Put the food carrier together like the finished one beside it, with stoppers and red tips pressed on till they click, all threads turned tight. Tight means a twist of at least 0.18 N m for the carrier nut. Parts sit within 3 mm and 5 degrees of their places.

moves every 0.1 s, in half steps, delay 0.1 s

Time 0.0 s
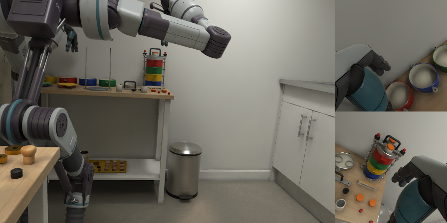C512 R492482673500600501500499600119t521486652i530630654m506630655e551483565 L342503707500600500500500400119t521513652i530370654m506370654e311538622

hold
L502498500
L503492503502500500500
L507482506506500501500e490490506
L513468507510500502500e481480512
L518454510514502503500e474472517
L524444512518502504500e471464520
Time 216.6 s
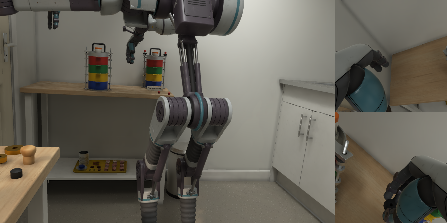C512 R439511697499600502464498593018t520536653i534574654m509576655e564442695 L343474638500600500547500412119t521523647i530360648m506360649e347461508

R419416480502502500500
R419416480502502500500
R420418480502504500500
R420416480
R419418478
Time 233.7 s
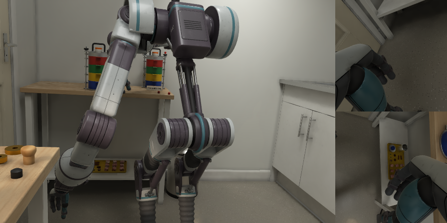C512 R446551608556583498430548553034t521531653i534586655m509586654e505479686 L378706562500600499570499429062t521483653i534401655m509401655e443571479

R500544500e495544505 L500544500e503540507
R500542500e495542505 L500542502e503540507
R498540500e493542505 L499540504e503540505
R500542500e493544505 L500542502e503542505
R500546502e492546506 L500546500e503542505
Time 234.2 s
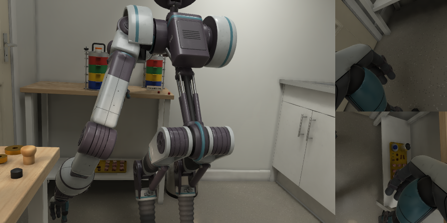C512 R446562608555583498430548553034t521531653i534586655m509586654e503490687 L378717562500600499570499429062t521483653i534401655m509401655e444581480

R500546502e492546506 L500546502502500500500e503542507
R500544500e492546506 L500544502e503542507
R500540500e490544506 L500540502e503540505
R500536500e490540506 L500536502e502538500
R500528500e488536506 L499530504e503536497
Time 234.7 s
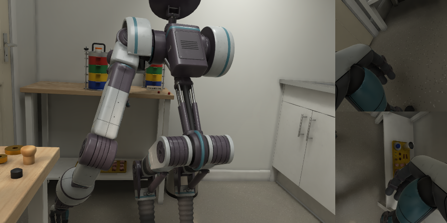C512 R446573608556583498430548553034t521531653i534586655m509586654e501502689 L378728563500600500570500429062t521483653i534401655m509401655e444592481

R500520500502500500500e491524504 L499520504e504526499
Re494508501 L498508502
L498500502
hold
R500502500
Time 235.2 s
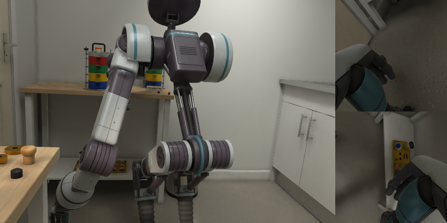C512 R446575608555583499430547553034t521531653i534586655m509586654e500505689 L378730563500600500570500429062t521483653i534401655m509401655e445595481

hold
L500504500
L496518499
L494538501
L489554502
L489560504
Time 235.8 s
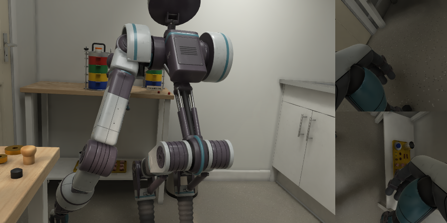C512 R446575608555583499430547553034t521531653i534586655m509586654e500505689 L377734563500600500570500429062t521483653i534401655m509401655e444597484

L491554502
L496544501
L498536502
L500534502
L502534500
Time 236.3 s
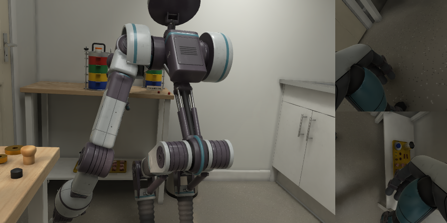C512 R446575608555583499430547553034t521531653i534586655m509586654e500505689 L375746564500600500570500429062t521483653i534401655m509401655e439603494

L500530500
L498518502
L493506505
L491500504
L490500506
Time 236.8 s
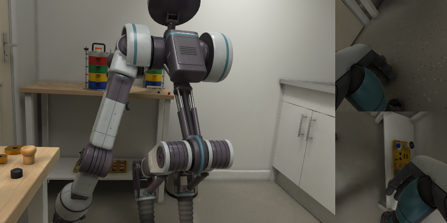C512 R446575608555583499430547553034t521531653i534586655m509586654e500505689 L374752565500600500570500429062t521483653i534401655m509401655e437605500

L490500506
L490500506
L490498506
L490498506
L493500505
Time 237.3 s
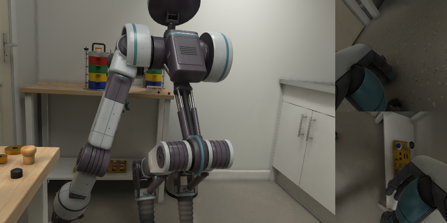C512 R446575608555583499430548553034t521531653i534586655m509586654e500505689 L372752566500600500571500429062t521483653i534401655m509401655e435605501

L498500502
L504492499
L508482494
L508478490
L510478482
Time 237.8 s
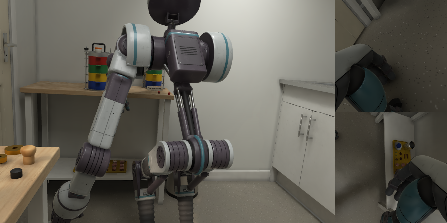C512 R446575608555583499430548553034t521531653i534586655m509586654e500505689 L372750566500600499570500429062t521483653i534401655m509401655e436604497

L511480480
L510482482
L507490489
hold
hold
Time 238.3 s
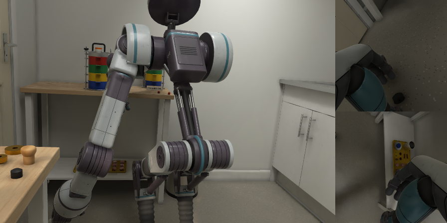C512 R446575608555583499430548553034t521531653i534586655m509586654e500505689 L374746562500600499570500429062t521483653i534401655m509401655e439602492

L500500500
L500500500
L494506509502500502500
L490512518505500505500
L489516520505500505500
L491518514503500503500
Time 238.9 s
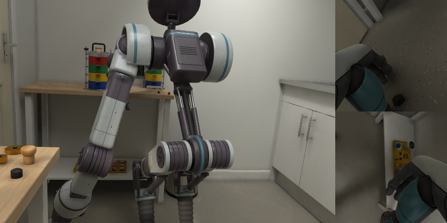C512 R446575608555583499430548553034t521531653i534586655m509586654e500505689 L373747564498600502570503429062t521483653i534401655m509401655e439604496

L493520511
L497520503
L500520502
L500518498
L498510502
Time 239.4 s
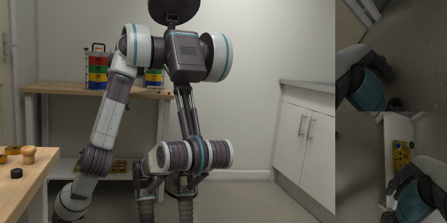C512 R446575608555583499430547553034t521531653i534586655m509586654e500505689 L372752566497600503570504429062t521483653i534401655m509401655e438606501

L495506503
R498500500 L492502506502500502500
L490498508t500498501
L490494508
L488492508t500497500
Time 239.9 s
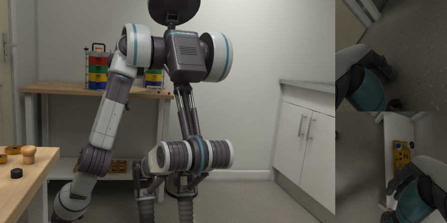C512 R446575608555583499430548553034t521531653i534586655m509586654e500505689 L370752567497600502570504429064t522485653i534401655m509401655e436606502

L490492506
L490492508
L490492508t500501500
L490492506
L493488503
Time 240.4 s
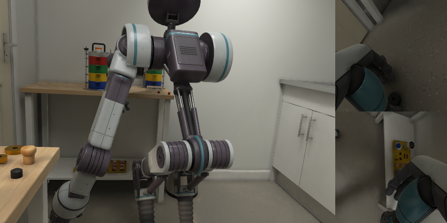C512 R446575608555583499430548553034t521531653i534586655m509586654e500505689 L368750569496600503570505429061t522483653i534401655m509401655e435606502

L498484500
L506484493
L512488484498500498500
L515492479497500495500
L513494480
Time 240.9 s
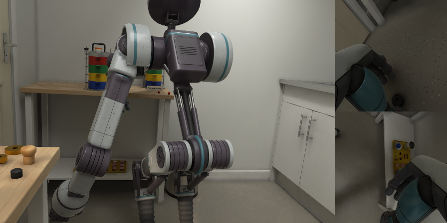C512 R446575608555583499430548553034t521531653i534586655m509586654e500505689 L368747568497600502570504429062t522483653i534401655m509401655e436604498

L511496488498502498500
hold
hold
hold
L492508508498498500500t500499500i500501500m500501500
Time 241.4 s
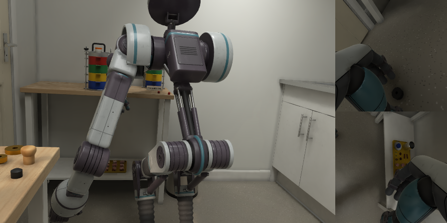C512 R446575608555583499430548553034t521531653i534586655m509586654e500505689 L370746565499600501570501428062t522483653i534401655m509401655e435602495

L486516515t500495500i500505500m500505500
L489522514t500492500i500508500
L495524505498500500500t500495500i500505500m500505500
L500526500t500496500i500505500m500505500
L500526500t500496500i500504500m500505500
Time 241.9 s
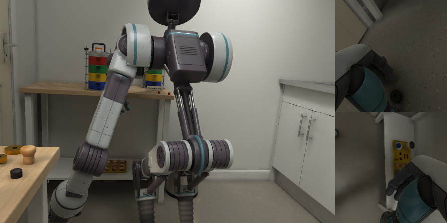C512 R446575608555583499430547553034t521531653i534586655m509586654e500505689 L368750567499600500571500429050t522477653i534408655m509407655e433605501

hold
L500508498t500496499
Lt501486498i499506499m500505499
Lt501481496i499509498m500508497
L500506500t501479496i499510498m500509497
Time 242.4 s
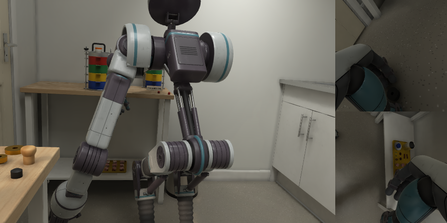C512 R446575608555583499430547553034t521531653i534586655m509586654e500505689 L368752567500600499570500429040t522473653i534412654m509413654e432605502

L500500500t501478495i499510498m500508498
L500494500t499510503i501494502m500495503
L505494497t499515503i501492502m500492503
Lt499517503i501491501m500492502
L504500499t500506501i500497500m500497500
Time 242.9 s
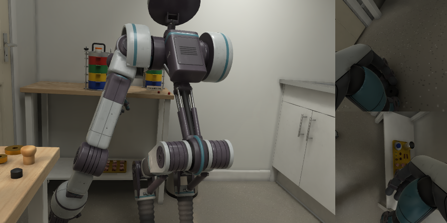C512 R446575608555583499430548553034t521531653i534586655m509586654e500505689 L369752567499600499570500429036t521470653i534413655m509413655e433605502

L502500500t501500500i500501500
L500500500t500497500m500501500
L496500501
L493502505t500499500
L495502505
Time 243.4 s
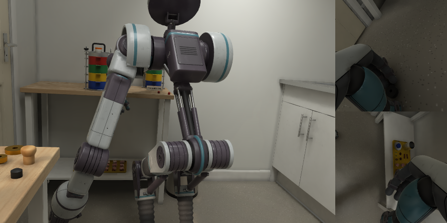C512 R446575608555583499430548553034t521531653i534586655m509586654e500505689 L369752567499600500570500429039t521472654i534413655m509412655e433605502

L497502503
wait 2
Lt500498500i500502500m500501500
Lt500495500i500505500m500504500
Lt500494500i500506500m500505500
Lt500493500i500506500m500505500
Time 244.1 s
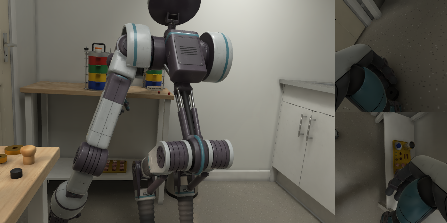C512 R446575608555583499430548553034t521531653i534586655m509586654e500505689 L368752568500600499570500429036t521471654i534416655m509415655e432606503

Lt500493500i500506500m500505500
Lt500493500i500506500m500505500
Lt500493499i500506500m500505500
Lt500492499i500506500m500505500
Lt500492499i500507500m500505500
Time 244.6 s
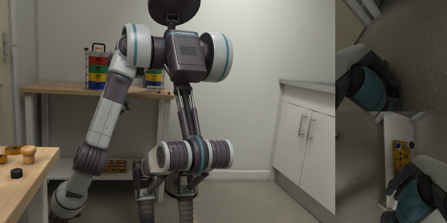C512 R446575608555583499430548553034t521531653i534586655m509586654e500505689 L368752568500600499570500429022t521465654i534424655m509422655e432606502

Lt501494499i499503499m500501499
Lt501489497i499504498m500503498
Lt502484495i498506497m500505497
Lt502483495m500506497
Li498508497m500507497
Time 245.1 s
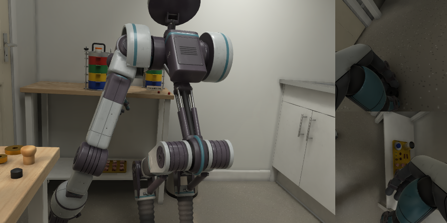C512 R446575608555583499430548553034t521531653i534586655m509586654e500505689 L368752568500600499570500429018t521463654i534426655m509423654e432606503

Li499509497
hold
hold
hold
L500498500
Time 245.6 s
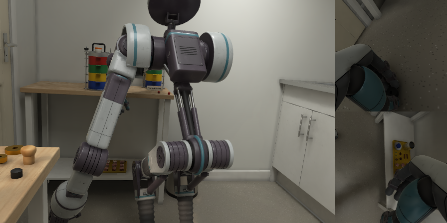C512 R446575608555583499430548553034t521531653i534586655m509586654e500505689 L368752568499600499570500429017t521462653i535427655m509423654e432606503

L500496500
L500490500
L500484500
L500468498
L500452500
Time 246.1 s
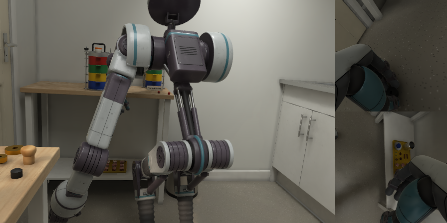C512 R446575608555583499430548553034t521531653i534586655m509586654e500505689 L368748568499600499571500429017t521462653i535427655m509423654e433604499

L500436500
L500428500
L500430498
L500440500
L500464500
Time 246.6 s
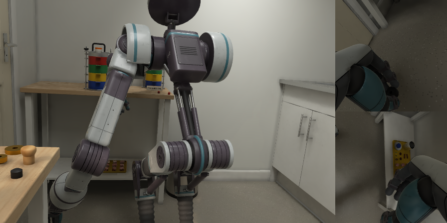C512 R446575608555583499430548553034t521531653i534586655m509586654e500505689 L368733568499600499571500429017t521462653i535427655m509423654e436598488

hold
hold
hold
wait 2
R500498500 L500498502
R500490500e500484498 L500490502e492488498
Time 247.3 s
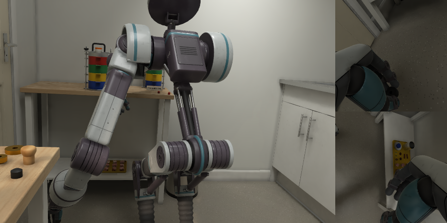C512 R446575608555583499430548553034t521531653i534586655m509586654e500505689 L368730568499600500571500429017t521462653i535427655m509423654e436596485

R500478500e503468497 L498478502e494478499
R500466500e506452493 L497468503e498470500
R500460500e508448494 L500460502502500498500e502466498
R500450500e508442494 L500450502e504460493
R500448500e508442494 L500448500500500500500e504458491
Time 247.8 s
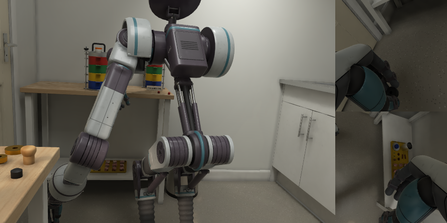C512 R446566608556583499430548553034t521531653i534586655m509586654e501493688 L367720569500600501570501429017t521462653i535427655m509423654e436588484

R500454500502500500500e506446493 L500454500e503460495
R500456500e506448493 L500456500e503460497
R500456500e508448494 L500456502e500460498
R500454502e509446496 L500456502e500460498
R500456500e507448495 L500456500e501460496
